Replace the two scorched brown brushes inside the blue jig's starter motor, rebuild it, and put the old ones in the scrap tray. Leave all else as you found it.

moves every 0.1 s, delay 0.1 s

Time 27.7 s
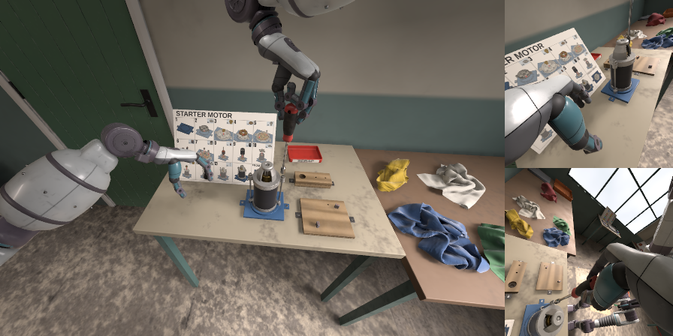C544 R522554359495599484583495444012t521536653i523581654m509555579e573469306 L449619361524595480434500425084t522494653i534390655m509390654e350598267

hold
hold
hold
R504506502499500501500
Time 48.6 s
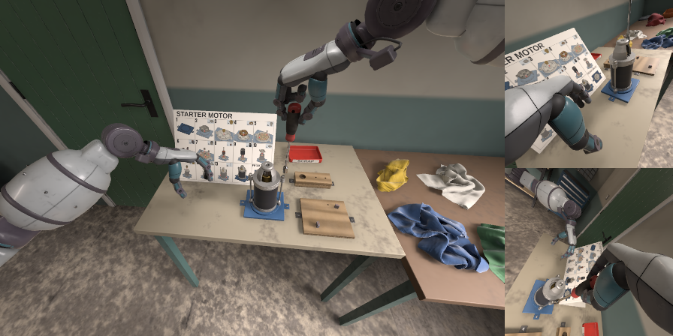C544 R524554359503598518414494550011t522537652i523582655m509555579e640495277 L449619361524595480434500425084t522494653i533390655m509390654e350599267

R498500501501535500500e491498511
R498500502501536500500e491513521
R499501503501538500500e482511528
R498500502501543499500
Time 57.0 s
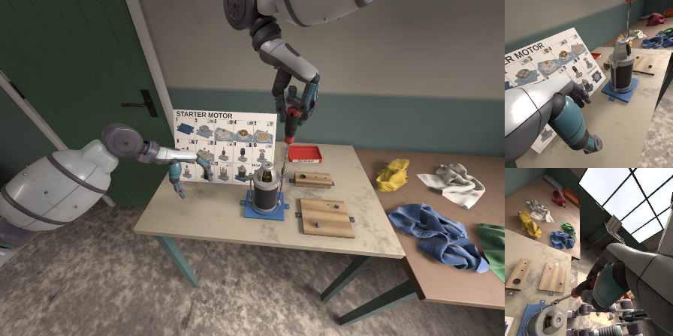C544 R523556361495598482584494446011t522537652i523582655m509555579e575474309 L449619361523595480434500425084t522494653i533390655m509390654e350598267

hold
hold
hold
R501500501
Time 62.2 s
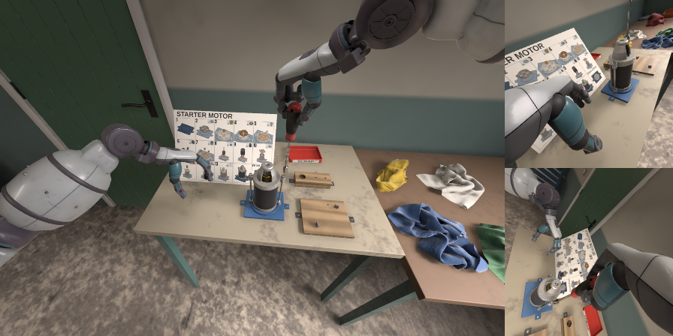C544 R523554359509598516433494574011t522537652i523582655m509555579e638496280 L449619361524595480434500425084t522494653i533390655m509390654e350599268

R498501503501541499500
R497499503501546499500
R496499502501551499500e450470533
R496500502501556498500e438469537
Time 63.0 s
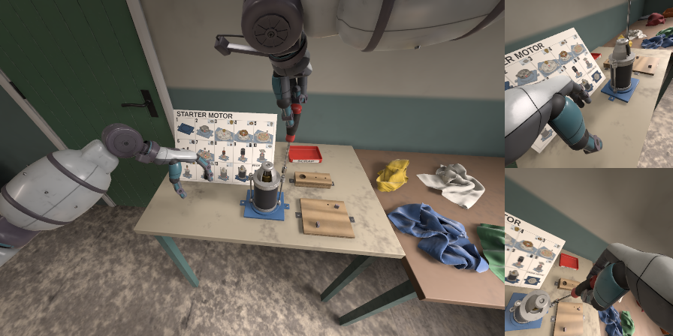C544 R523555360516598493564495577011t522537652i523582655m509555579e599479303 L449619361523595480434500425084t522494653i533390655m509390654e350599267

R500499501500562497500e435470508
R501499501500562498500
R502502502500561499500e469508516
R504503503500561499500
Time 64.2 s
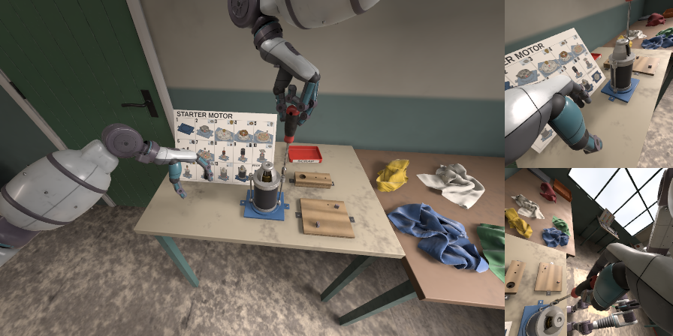C544 R523556361496598480583492444011t522537652i523582655m509555579e577477311 L449619361524595480434500425084t522494653i533390655m509390654e350599267

R500503500499500500500e494497500
R499506501498500500500e492498501
R499508501498500500500e493500502
R500508501499496500500
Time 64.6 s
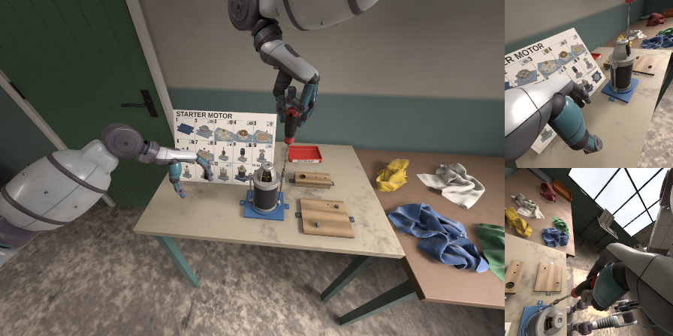C544 R523558361496598479583491444011t522537652i523582655m509555579e575477311 L449619361524595480434500425084t522494653i534390655m509390654e350599268

R500506500500476500500
R499505498500454500500e502492494
R497505497500442500500e509487489
R498504497500439499500e518486485
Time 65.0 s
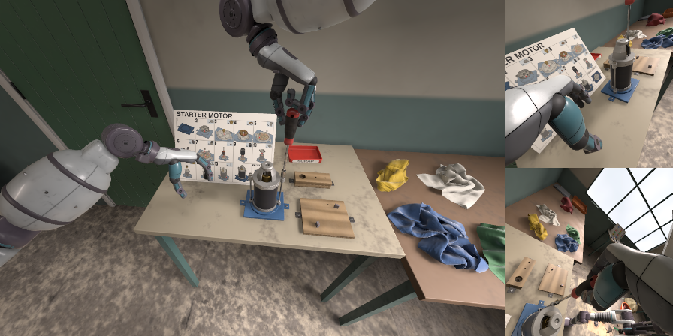C544 R523558362502598478596492472011t521537652i523582655m509555579e575475310 L449619361524595480434500425084t522494653i533390655m509390654e350599268

R499504497500438499500e529486481
R501504497500438500500e540490478
R501503496501438500500e552496475
R502503496501439501500e562504472
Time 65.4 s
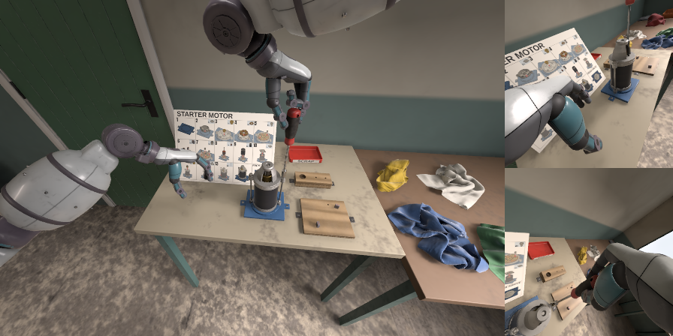C544 R523558361519598489577492563011t521538652i523582655m509555579e591469301 L449619361524595480434501425084t522494653i533390655m509390654e351599268

R502503496500439501500e570513469
R503502496500439501500e575523466
R503502497501442501500e573530465
R504503497501446501500
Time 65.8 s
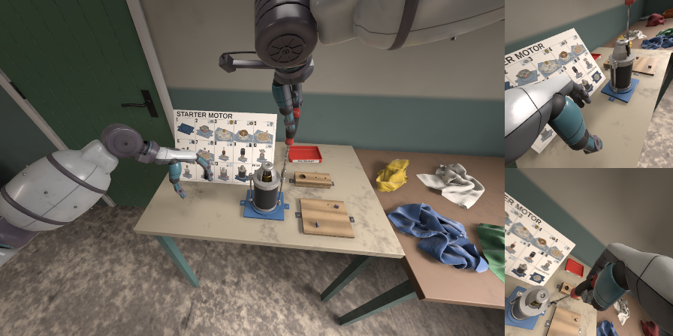C544 R523558360521598504514493599011t521538652i524582655m509555579e611473291 L449619361524595480434501424084t522494653i534390655m509390654e350599268

R504502498501452501500e556535470
R503502498500458502500e543531475
R502502499500463502500
R502502500500465501500
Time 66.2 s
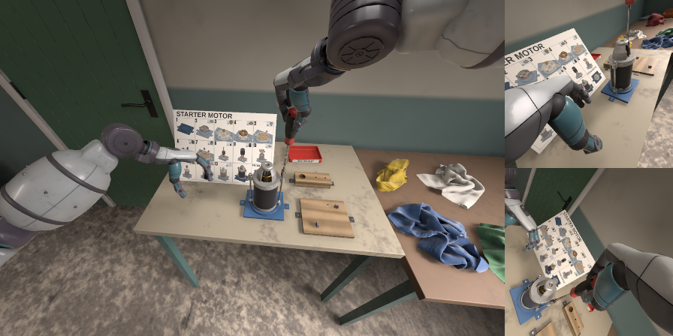C544 R523558359513598517449492586011t521537652i524582655m509555579e633485280 L449619361524595480434501424084t522494653i534390655m509390654e350599268

R503502500500466501500
R503502500499467501500e518537500
R503503500499468501500
R502503501499468501500
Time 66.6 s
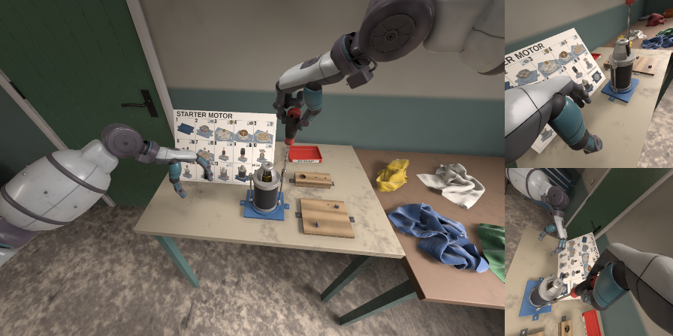C544 R524557359502598521413491548011t522537652i523582655m509555579e643501277 L449619361524595480434500425084t522494653i533390655m509390654e350599268

R502502500499467501500
R502502500499466500500
R502502500499465500500
R501500501499460500500e485525528
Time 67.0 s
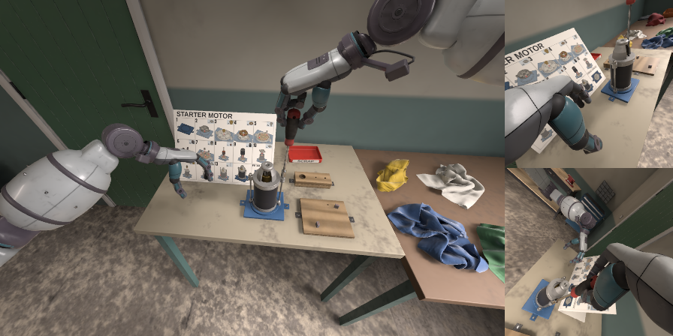C544 R524558359492598520400491504011t522537652i523582655m509555579e643514283 L449619361523595480434500425084t522494653i533390655m509390654e350599268

R501499501498454500500e475521536
R501499501498457500500
R500499501499474500500e481507522
R500497500
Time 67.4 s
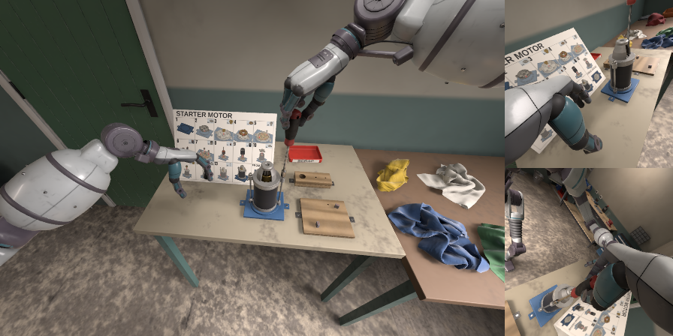C544 R524557358482598512414490450011t522537652i523582655m509555579e634521294 L449619361523595480434500425084t522494653i533390655m509390654e350598267

R500489498
R500485498500508499500
R499489499500527499500e517484478
R499495500500543500500e525477465
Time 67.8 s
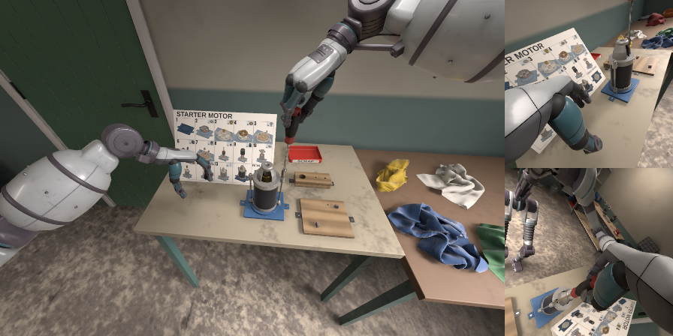C544 R524554359483598512414491450011t522537652i523582655m509555579e634519295 L449619361524595480434500425084t522494653i534390655m509390654e350599268

R499498499501545501500e524477464
R499498498501541501500
R498500499501538501500e510471474
R498500501501536501500
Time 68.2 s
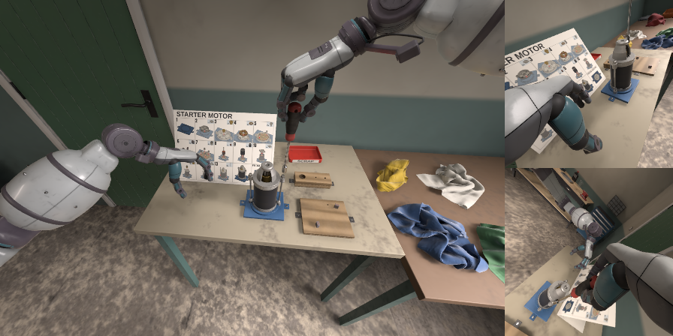C544 R524554359494598518401492513011t522537652i523582655m509555579e642507280 L449619361524595480434500425084t522494653i533390655m509390654e350599268

R497500501502534500500
R498500500502532500500
R498499500501532500500
R498500500501534500500e491493508
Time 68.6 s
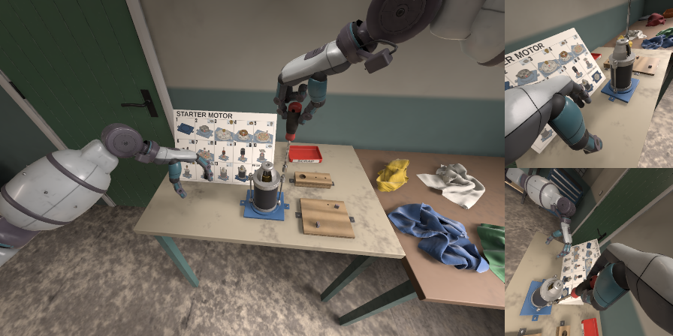C544 R524554359503598520418491556011t522537652i523582655m509555579e641494276 L449619361524595480434500425084t522494653i534390655m509390654e350599267

R497500501501536500500e490510520
R498502503501537500500e486516528
R498501504501541499500
R497500503501546499500
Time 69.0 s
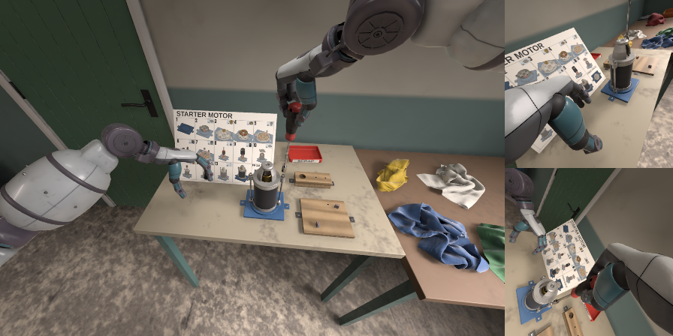C544 R523554359511598515455491589011t522537652i523582655m509555579e634497285 L449619361523595480434500425084t522494653i533390655m509390654e350598267

R495499502501551498500
R496500502501555498500e436470539
R497501503501559498500e431472538
R499501504500561498500e426468531
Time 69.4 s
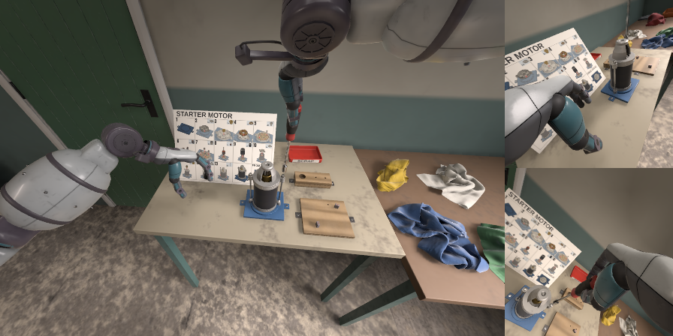C544 R523554360518598505516492598011t522537652i523582655m509555579e619489296 L449619361523595480434500425084t522494653i533390655m509390654e350599268

R499501504500561498500e422456518
R500500503500561497500e422453508
R500499502500562497500e432469508
R501500502500562498500e443484509
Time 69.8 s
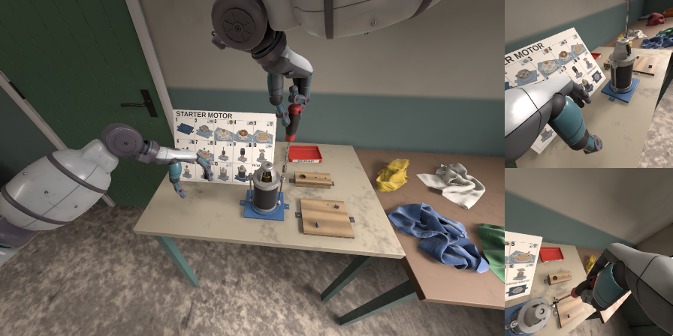C544 R523556361515598489584493553011t522537652i523582655m509555579e590474304 L449619361523595480434500425084t522494653i533390655m509390654e350599267

R502500503500561499500e459497511
R503501503499561499500
R503501502499554499500e490512511
R502501501499533499500
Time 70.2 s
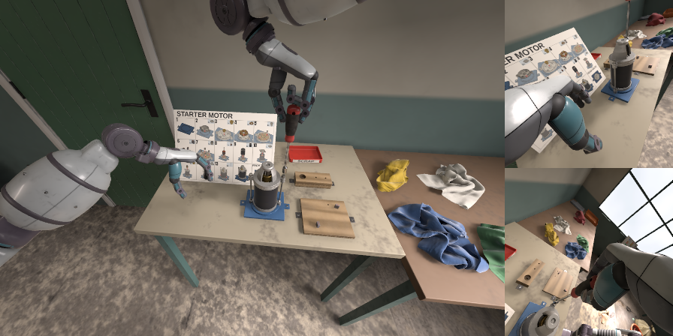C544 R523556361501598480592492461011t522537652i523582655m509555579e574473309 L449619361524595480434500425084t522494653i534390655m509390654e350599267

R500499499499512500500
hold
hold
hold
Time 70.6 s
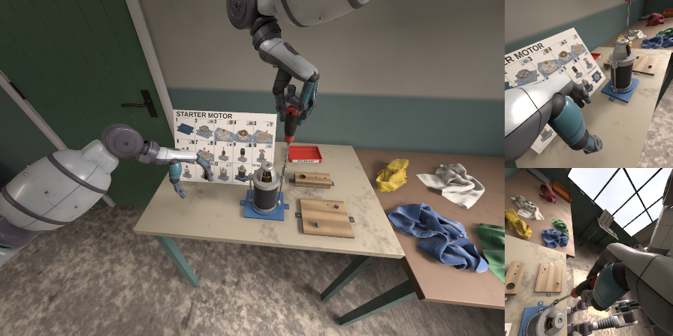C544 R523556361497598480583491444011t522537652i523582655m509555579e573474310 L449619361524595480434500425084t522494653i534390655m509390654e350599268

hold
hold
R500503500500500501500
R500506499500500502500
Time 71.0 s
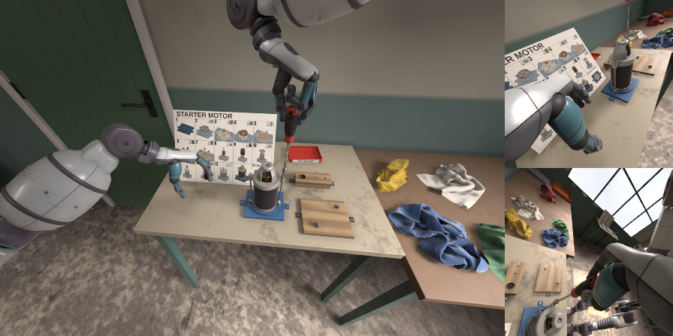C544 R523556361497598480583491444011t522537652i523582655m509555579e573474310 L449619361524595480434500425084t522494653i534390655m509390654e350599267

R501508499
R500508500500496501500
R499506501500477500500
R498506500500455500500e501492494
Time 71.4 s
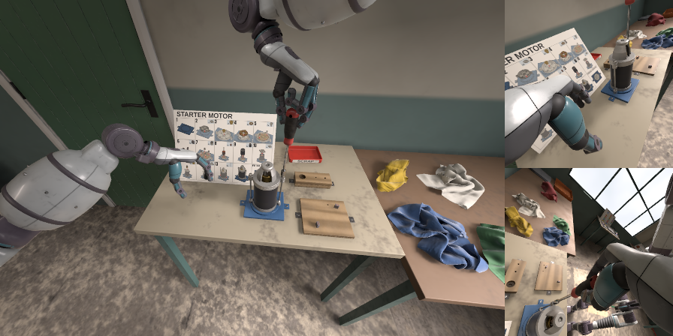C544 R523558362496598480585493448011t522537652i523582655m509555579e574475310 L449619361524595480434500425084t522494653i534390655m509390654e350599268

R497505498500441500500e508486488
R498504497500438500500e519486484
R500504497500438500500e530488481
R501504497500439500500e540491478
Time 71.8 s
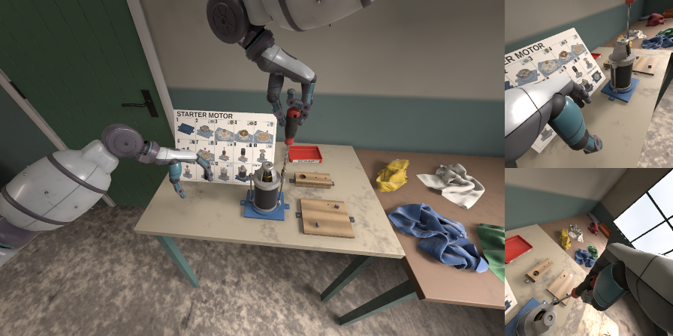C544 R523558361510598482599493514011t522537652i523582655m509555579e578470306 L449619361524595480434501425084t522494653i533390655m509390654e351599268

R502504497501439500500e551496475
R501503497501438500500e561504473
R502503496500438501500e570514470
R502500496500439501500e574522467
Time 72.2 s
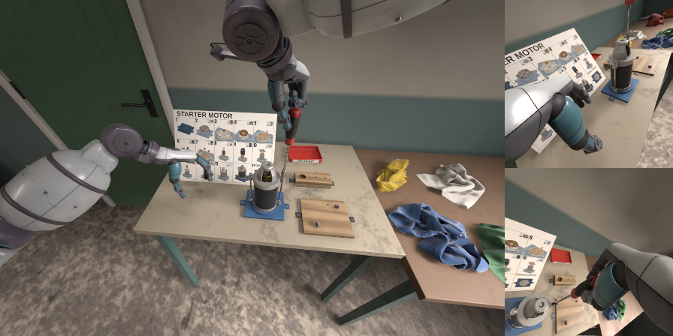C544 R523558360521598497544493589011t521537652i524582655m509555579e604469293 L449619361524595480434501424084t522494653i533390655m509390654e350599267

R503499496501443501500e572529466
R503499497501446501500e566534468
R503500498501452502500
R502499499500458502500e542530477
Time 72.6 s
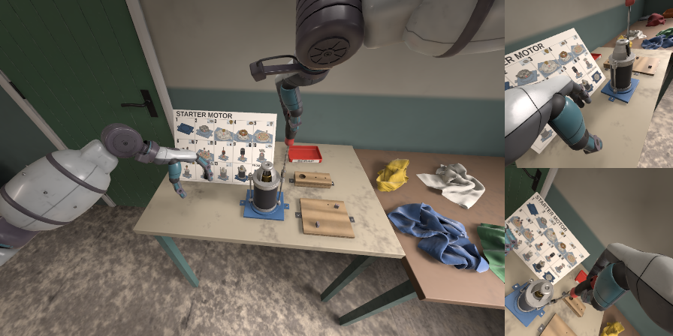C544 R523558360518598511476494597011t522537652i524582655m509555579e623478284 L449619361524595480434500425084t522494653i534390655m509390654e350599267

R502500499500463502500
R502499499500465501500
R502499499500466501500e523534494
R502500500499467501500e519541502
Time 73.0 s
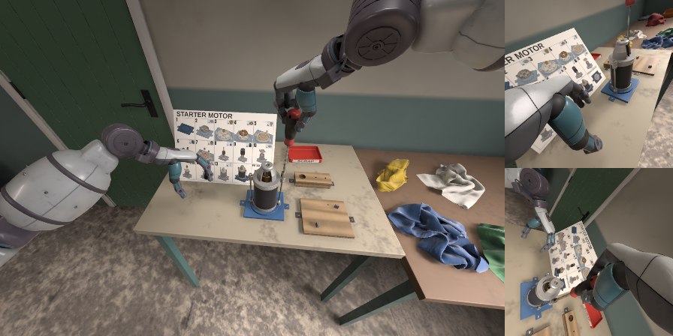C544 R523558359509598518430493571011t522537652i523582655m509555579e637489277 L449619361524595480434500425084t522494653i534390655m509390654e350599267

R503500500499468501500
R503500500499467501500
R502500500499465501500
R501500500499464501500t504540483e496528518
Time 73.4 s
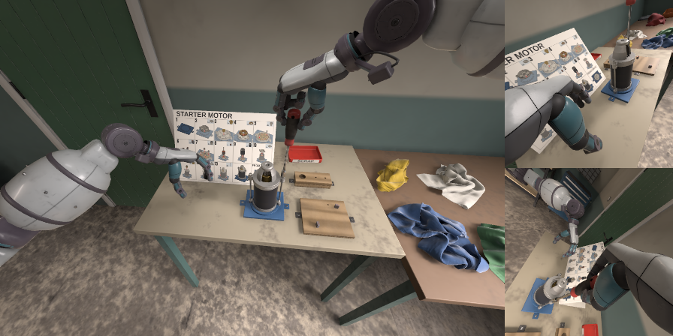C544 R524558359499598520406493532011t523537652i523582655m509555579e643504278 L449619361524595480434500425084t522494653i534390655m509390654e350599267

R501500500499463500500
R501499501499459500500
R501499501499453500500e474522537
R501499501499460500500
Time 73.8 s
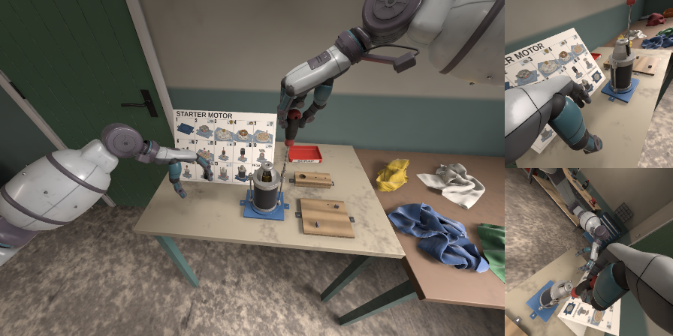C544 R524557359487598516404492473011t523537652i523582655m509555579e638518291 L449619361523595480434500425084t522494653i533390655m509390654e350598268

R500499501499478500500
R500495499499493499500
R500487498
R500485499500511499500e505488492
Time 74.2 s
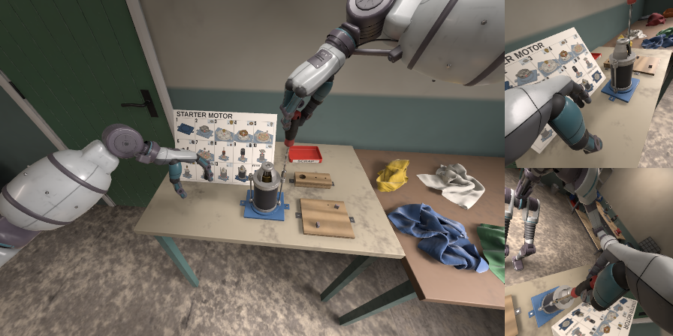C544 R524557359483598512416492447011t523537652i523582655m509555579e633519295 L449620361524595480434500425084t522494653i534390655m509390654e350599267

R499491500500531499500e519482476
R499496500500545499500e525478465
R498496499501545501500e522475465
R498499498501541501500e515475471
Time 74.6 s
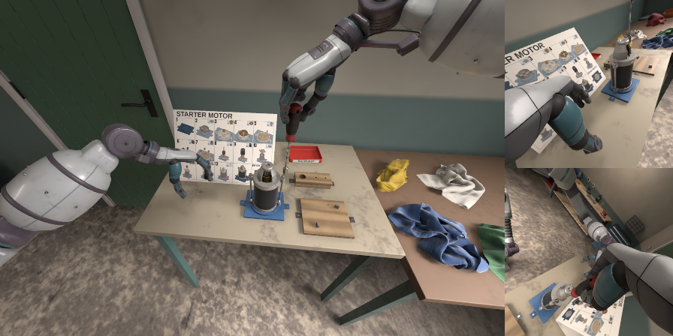C544 R524553359492598516401494488011t523537652i523582655m509555579e640510284 L449619361524595480434500424084t522494653i533390655m509390654e350599267

R498498500502538501500e509471475
R498500501502536501500e503467479
R498501501501534501500
R498500500501533500500t503540483i508458480
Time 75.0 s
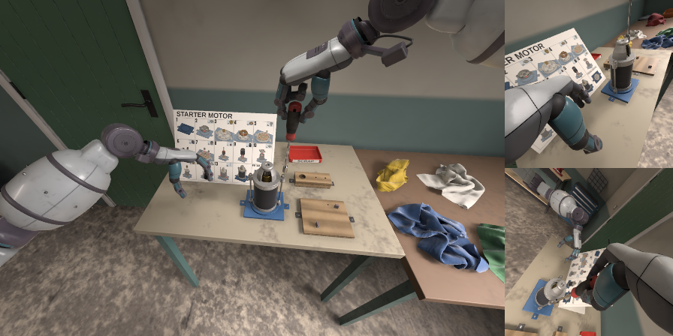C544 R524553359500598519408493539011t523537652i523582655m509555579e642498277 L449619361524595480434500425084t522494653i533390655m509390654e350599267

R498500500501533500500e490479499
R497500501502535500500e491496510
R497501502501536500500e489512522
R498500503501538499500e482510529
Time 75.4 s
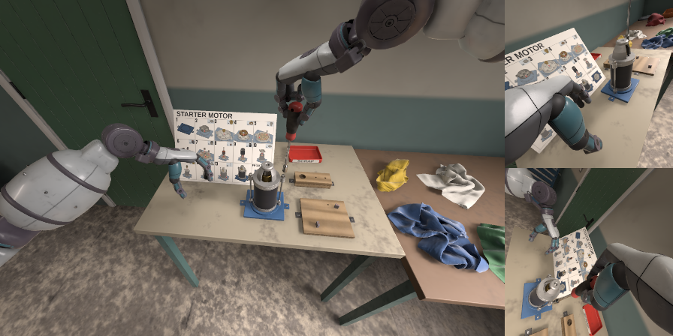C544 R524554359508598517431493572011t522537652i523582654m509555579e639493278 L449619361524595480434500425084t522494653i534390655m509390654e350599268

R498501503501542499500
R497499503502547499500
R496500502501553499500e445468534
R496501502501557498500e436467536
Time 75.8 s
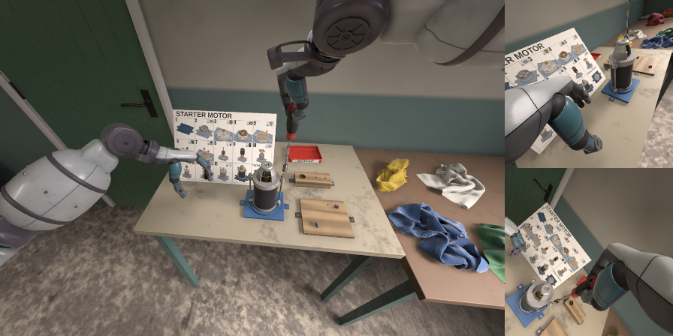C544 R523554360515598510483493598011t522537652i523582654m509555579e628493289 L449619361523595480434500425084t522494653i534390655m509390654e350599267

R497500503501560498500e431473536
R499501504500561498500e427469528
R500501504500562498500e425461517
R501499503500562497500e426460509
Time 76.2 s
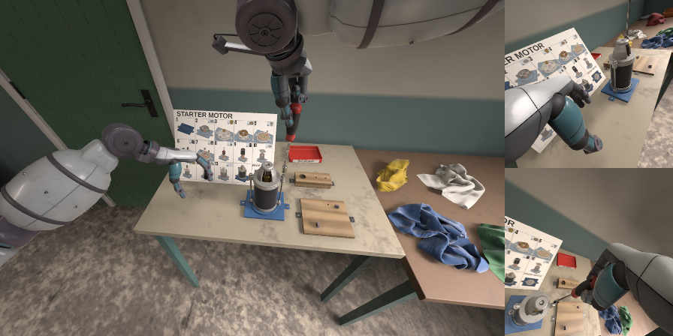C544 R523555360517598494560494580011t522537652i523582654m509555579e603481302 L449619361523595480434500425084t522494653i533390655m509390654e350599267

R500499502500561497500e437475509
R501500502500561498500e456495512
R502502503500561499500
R503503503499561499500e485515514
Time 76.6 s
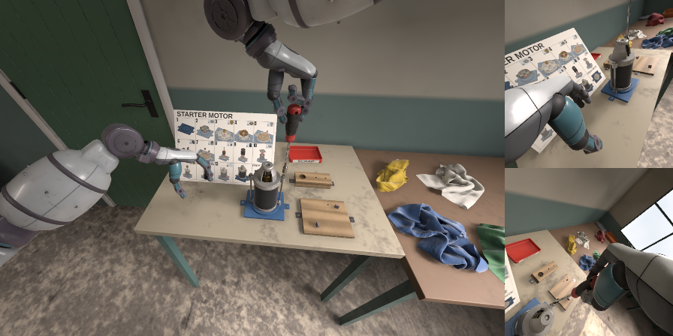C544 R523555361508598483600493506011t522537652i523582654m509555579e580471307 L449619361524595480434500425084t522494653i533390655m509390654e351599268

R503501502499548499500
R501499500499526499500
hold
hold
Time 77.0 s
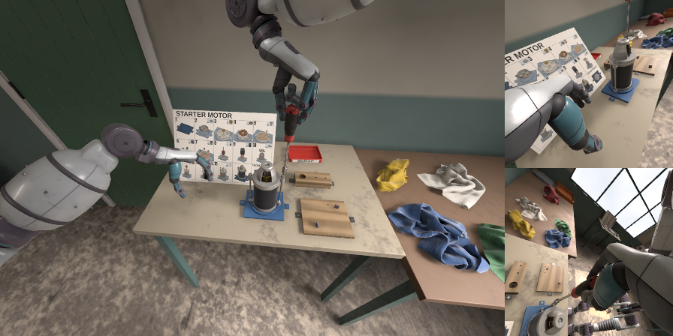C544 R523556361496598481583492444011t522537652i523582654m509555579e575476310 L449619361523595480434500425084t522494653i533390655m509390654e350599267

hold
hold
hold
hold
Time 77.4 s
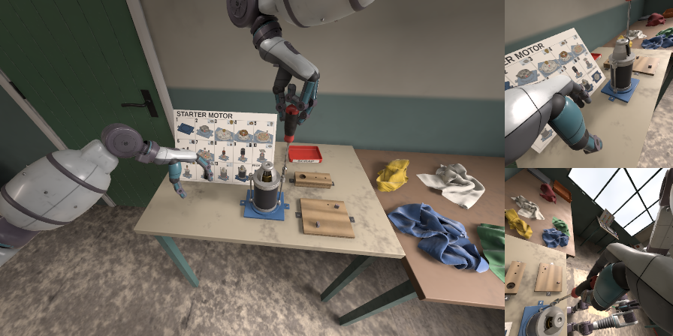C544 R523556361497598480583492444011t522537652i523582654m509555579e576476310 L449619361524595480434500425084t522494653i533390655m509390654e350599267

hold
hold
hold
R499500500500500501500
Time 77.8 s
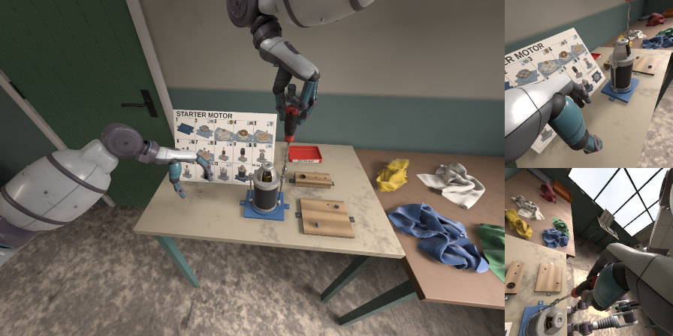C544 R523556361496598480583492444011t522537652i523582654m509555579e576476311 L449619361524595480434500425084t522494653i534390655m509390654e350599268

hold
hold
hold
R500503500
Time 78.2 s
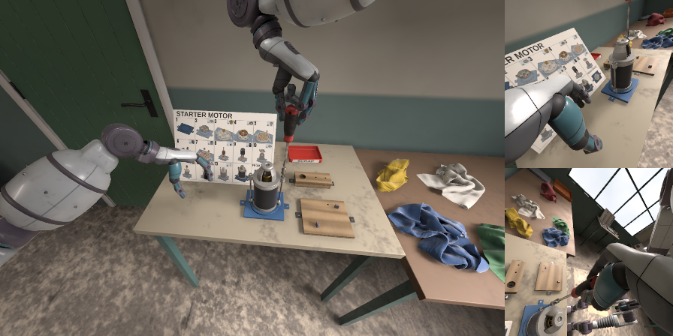C544 R522556361496598480583493444011t522537652i523582654m509555579e576476310 L449619361524595480434500425084t522494653i534390655m509390654e350599267

R499506500500500501500
R499508500
R500507500500496501500
R500506499500477500500e499496498
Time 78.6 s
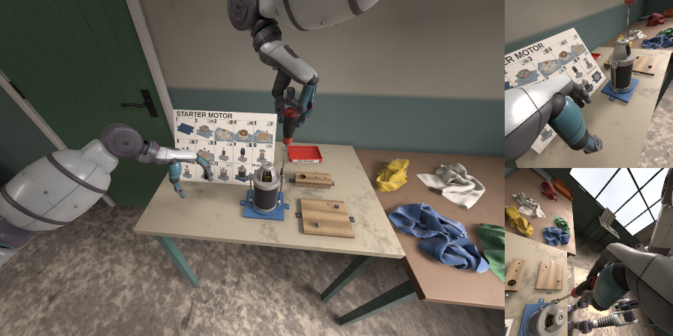C544 R522558361495598480583493445011t521537652i523582654m509555579e576477311 L449619361524595480434500425084t522494653i533390655m509390654e350599267

R499506499500455500500e501491494
R497505499500441499500e508488490
R498505499500438499500e519489486
R500504498500438500500e530489482
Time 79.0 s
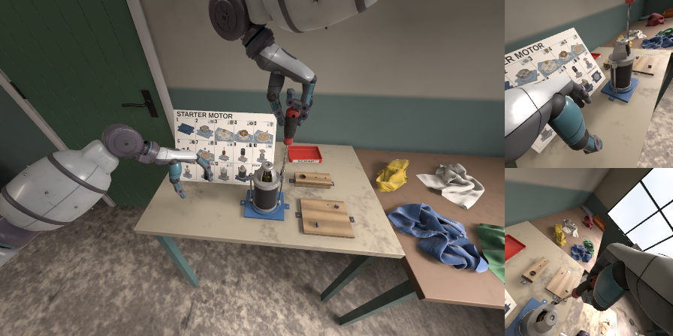C544 R522558361509598482599493514011t520537652i523582654m509555579e580472307 L449619361524595480434501425084t522494653i534390655m509390654e351599268

R501504497500439500500e541491478
R502503497500439500500e550497476
R502503496501439500500e560505473
R502503496501438501500e568514470
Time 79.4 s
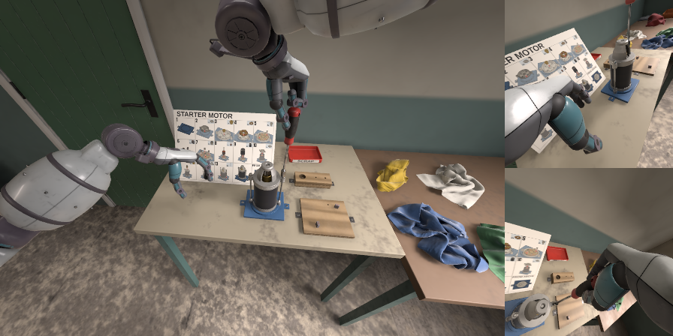C544 R522558361519598492563494578011t519537652i523582654m509555579e592470301 L449619361524595480434500425084t522494653i533390655m509390654e350599268

R502503496500439501500e572523468
R503503497500442501500e570530467
R504503497500446501500
R503502498500452501500e554535472
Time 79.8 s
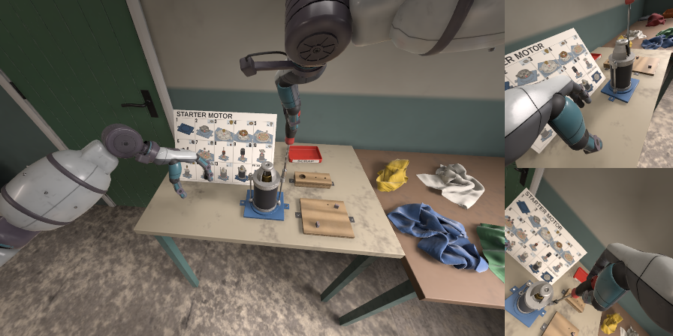C544 R522557360518598509485494599011t519537652i523582654m509555579e618477288 L449619361524595480434500424084t522494653i533390655m509390654e350599267

R503503499500458501500
R502502499500462502500e532528482
R502502499499464502500
R503502499499465501500t508540483i508458481
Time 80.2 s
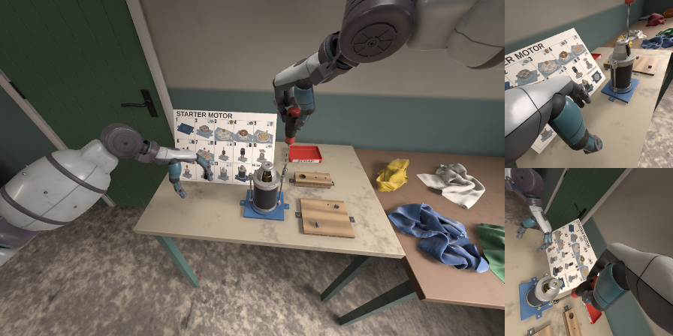C544 R523557359510598518433493574011t519537652i523582654m509555579e636489279 L449619361524595480434500424084t522494653i533390655m509390654e350599268

R503503500499466501500e517540502
R503503500499467501500
R502503500499466501500
R502503500499465500500
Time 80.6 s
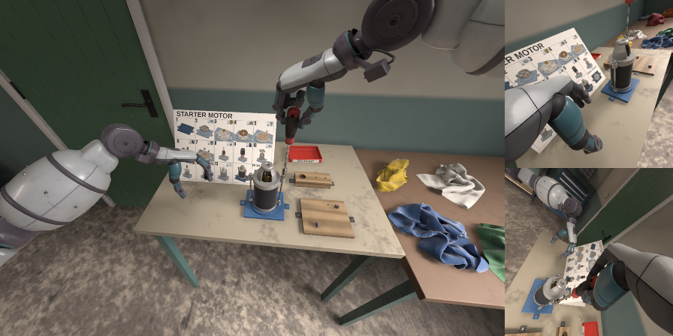C544 R523557359501598520407493536011t521537652i523582654m509555579e642503279 L449619361524595480434500425084t522494653i534390655m509390654e350599267

R501502500499464500500
R501502501499462500500e489526524
R502502501498457500500
R502502501498452500500e473519536
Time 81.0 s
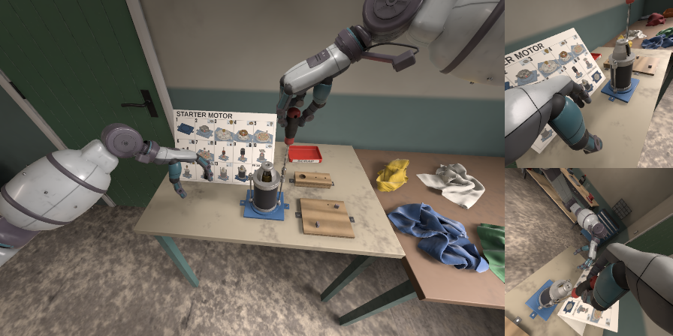C544 R524557359489598517403493478011t521537652i523582654m509555579e639517288 L449619361523595480434500425084t522494653i534390655m509390654e350599268

R501502500499463500500
R499502500499482500500
hold
hold
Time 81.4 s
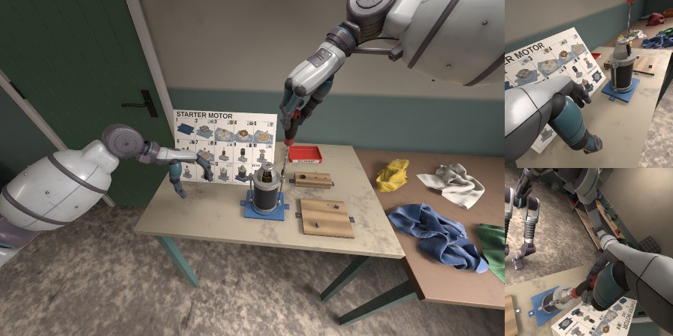C544 R524557358484598512415492447011t521537652i523582654m509555579e634521295 L449620361524595480434500425084t522494653i534390655m509390654e351599267

R500494500500500499500
R500487501
R499488501
hold
